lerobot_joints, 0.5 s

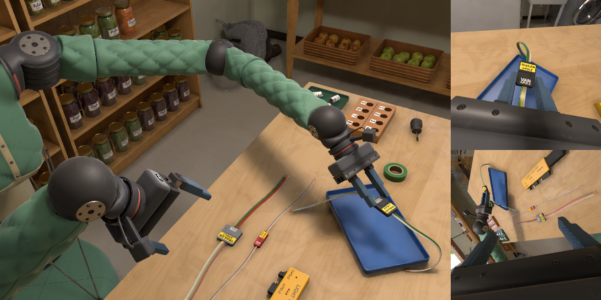R joints 74 17 -49 93 -98 86 80, 824 121 314, 12 63 -77, -17 -75 -64, 110. L joints 63 64 -59 86 -115 42 10, 978 568 123, 80 -12 -58, -20 -98 -8, 32. Torso joints 569. Camera 1231 -161 874, -55 53 -64, 73 69 -5
{"right_j1.pos": 74.3, "right_j2.pos": 17.0, "right_j3.pos": -49.2, "right_j4.pos": 93.3, "right_j5.pos": -97.9, "right_j6.pos": 86.4, "right_j7.pos": 80.2, "right_grip.pos": 100, "left_j1.pos": 63.3, "left_j2.pos": 63.9, "left_j3.pos": -59.4, "left_j4.pos": 86.3, "left_j5.pos": -114.8, "left_j6.pos": 41.7, "left_j7.pos": 9.9, "left_grip.pos": 29, "t1.pos": 568.9}

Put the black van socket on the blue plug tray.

{"right_j1.pos": 74.4, "right_j2.pos": 17.0, "right_j3.pos": -49.2, "right_j4.pos": 93.2, "right_j5.pos": -97.8, "right_j6.pos": 86.5, "right_j7.pos": 80.3, "right_grip.pos": 100, "left_j1.pos": 58.8, "left_j2.pos": 62.4, "left_j3.pos": -60.3, "left_j4.pos": 81.4, "left_j5.pos": -109.7, "left_j6.pos": 34.8, "left_j7.pos": 6.2, "left_grip.pos": 0, "t1.pos": 567.5}
